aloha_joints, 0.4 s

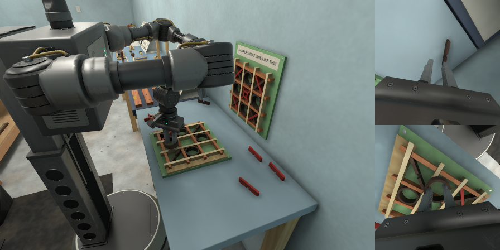R joints 94 3 -110 127 -72 -9 158, 351 -61 61, 0 0 -100, -81 58 0, 24. L joints 93 42 -108 95 -70 -6 94, 574 332 60, 12 2 -99, 74 66 10, 22. Torso joints 721. Base. Camera 335 -702 563, 11 83 -55, 99 -16 -3
[1.625, 0.725, -1.889, 1.652, -1.221, -0.099, 1.642, 0.20, 1.645, 0.059, -1.917, 2.225, -1.255, -0.153, 2.750, 0.22, 0.721, 0.000, 0.000, 0.000]

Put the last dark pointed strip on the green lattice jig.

[1.636, 0.755, -1.911, 1.612, -1.196, -0.092, 1.686, 0.20, 1.652, 0.010, -1.918, 2.186, -1.239, -0.139, 2.760, 0.25, 0.721, 0.000, 0.000, 0.000]
